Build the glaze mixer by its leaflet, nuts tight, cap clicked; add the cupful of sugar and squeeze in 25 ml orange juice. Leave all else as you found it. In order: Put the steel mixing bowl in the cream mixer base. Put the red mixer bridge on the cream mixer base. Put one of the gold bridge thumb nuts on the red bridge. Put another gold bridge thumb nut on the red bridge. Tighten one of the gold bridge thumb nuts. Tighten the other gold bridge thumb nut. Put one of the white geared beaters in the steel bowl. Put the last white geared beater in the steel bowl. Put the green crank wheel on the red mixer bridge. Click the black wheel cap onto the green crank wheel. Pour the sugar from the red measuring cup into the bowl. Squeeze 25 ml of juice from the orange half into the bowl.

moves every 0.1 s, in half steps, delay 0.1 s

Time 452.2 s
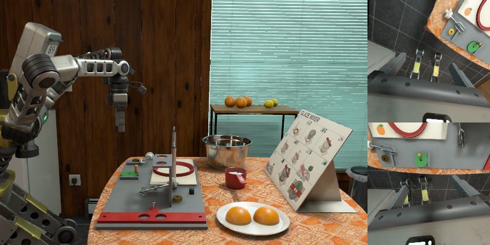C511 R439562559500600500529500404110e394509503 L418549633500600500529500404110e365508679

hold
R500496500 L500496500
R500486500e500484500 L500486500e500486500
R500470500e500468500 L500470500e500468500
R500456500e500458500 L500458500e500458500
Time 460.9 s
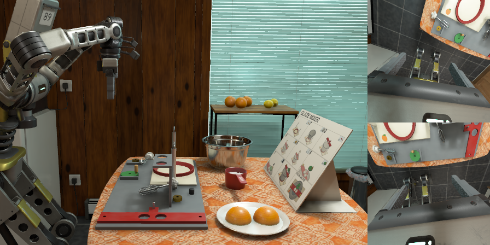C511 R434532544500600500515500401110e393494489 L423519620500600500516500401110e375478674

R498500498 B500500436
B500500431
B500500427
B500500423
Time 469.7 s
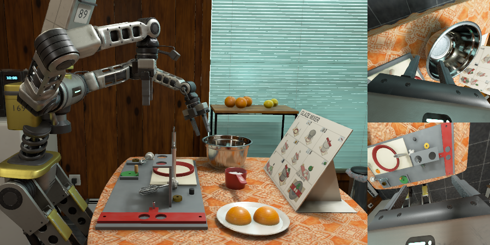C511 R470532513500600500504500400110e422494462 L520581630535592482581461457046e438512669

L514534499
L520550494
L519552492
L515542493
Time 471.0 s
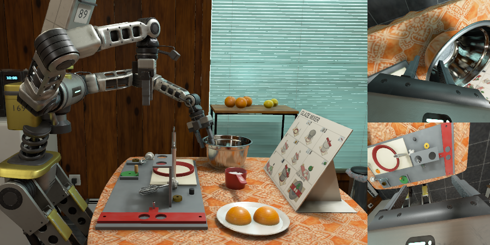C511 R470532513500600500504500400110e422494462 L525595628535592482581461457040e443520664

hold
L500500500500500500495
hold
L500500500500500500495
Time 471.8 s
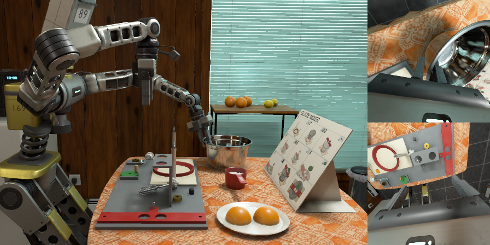C511 R470532513500600500504500400110e422494462 L525595628535592482581461457020e443520664

hold
L500500500500500500495
hold
L500500500500500500497
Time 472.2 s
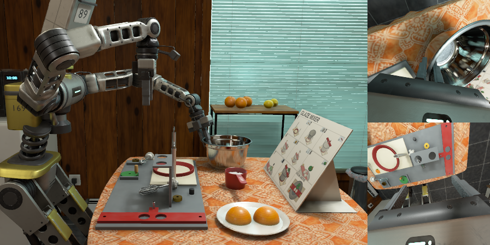C511 R470532513500600500504500400110e422494462 L525595628535592482581461457011e443520664

hold
L500500500500498500497
hold
L500500502500500500500
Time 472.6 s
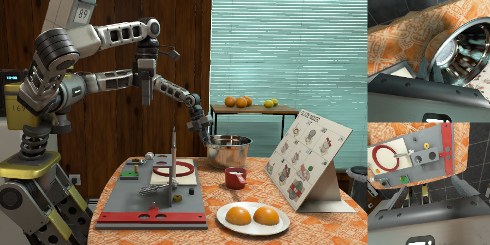C511 R470532513500600500504500400110e422494462 L525595628535592482581461457010e443520664

hold
hold
L500484500
L498466500
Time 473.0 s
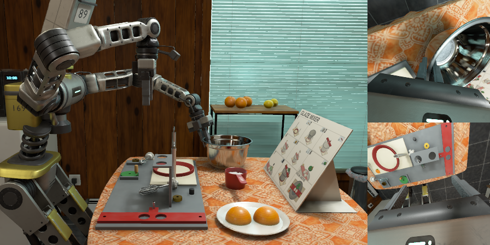C511 R470532513500600500504500400110e422494462 L525595628535592482581461457010e443520664

L493440495
L483422487500502498500e481450512
L464410477500506498500e472440519
L445408469498510498500e464440525
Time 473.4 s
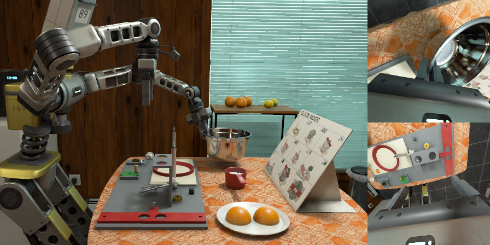C511 R470532513500600500504500400110e422494462 L523584627534592482581462456010e441514665

L430414460498512498500
L422424455500514498500
L411446448500514498500
L403470444500514498500
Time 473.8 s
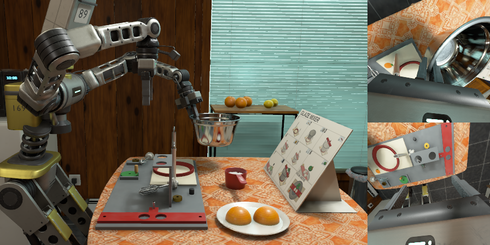C511 R470532513500600500504500400110e422494462 L509566619533592479577461450010e432502670

L398496441498514500500e471474513
L400516441498512500500e478478506
L405536446498512500500e490492503
L413548452498512500500e505514506
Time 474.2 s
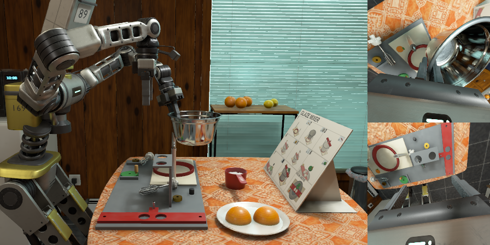C511 R470532513500600500504500400110e422494462 L488564607531592477572461443010e426495673

L432550462498510500500e512520501
L451542472498508498500e512514495
L472534482
L487528491
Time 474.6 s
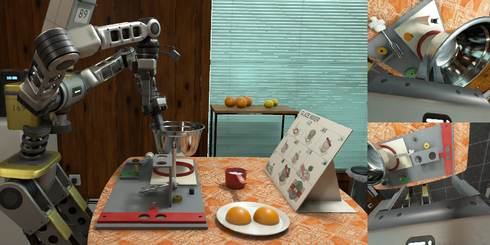C511 R470532513500600500504500400110e422494462 L473575599529592474568461438010e428498673

L496516498
L500504500
hold
hold
L500512500e505518508
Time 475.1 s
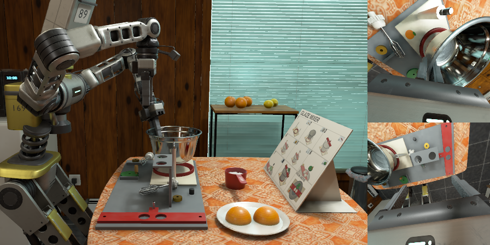C511 R470532513500600500504500400110e422494462 L471579598529592474568461437010e429499672

L500524500e509534511
L500526502498500498500
L502520502
L500518500
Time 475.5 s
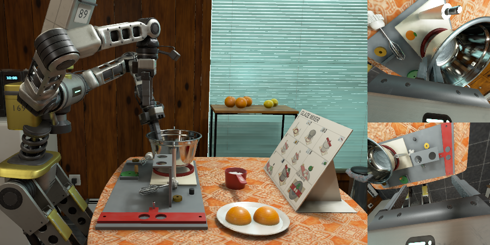C511 R470532513500600500504500400110e422494462 L471583598529592474568461437010e431504674

L500518500
L500520500
L500520500
L500512500
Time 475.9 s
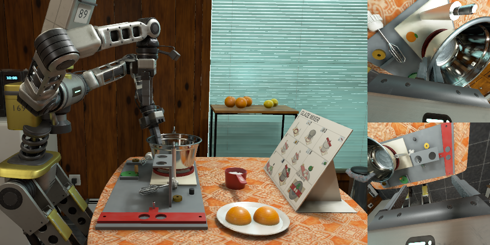C511 R470532513500600500504500400110e422494462 L471588598529592474567461437010e432506673

hold
L500498500
hold
R498502498500500500496 L500500498498502500540
R487518493500500498500
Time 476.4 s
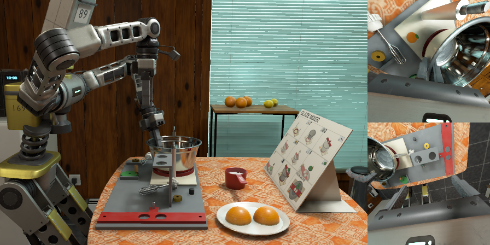C511 R470532513500600500504500400110e422494462 L471589598529592474567461437010e433507673

R476536484 L500500500500500500500
R461558471500500496500
R452574462499500494500 L498498502
R454584454501500492500 L494484505
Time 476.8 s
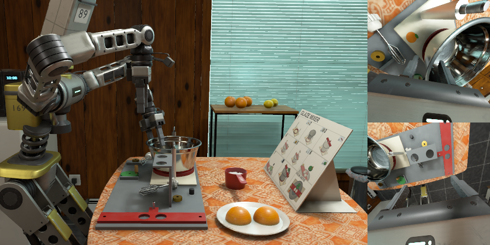C511 R467537511501600500504500400106e418499456 L471589598529592473567461437050e433507673

R465588447501500492500 L491468509
R485590441501500494500 L486450519
R507590439499500494500 L481440532
R525592446499500494500 L483442556
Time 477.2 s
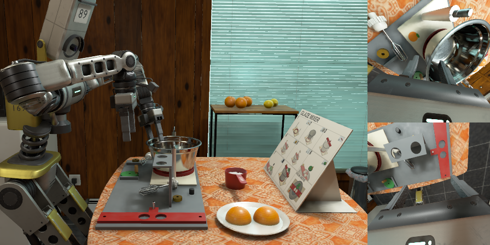C511 R458558498508600501504501400106e406515446 L469583600529592473567461437050e429505676

R538596456499502492500 L487450579
R545598468499502492500 L489456597
R548596474499500492500 L489460605
R544586478499500492500 L491466603
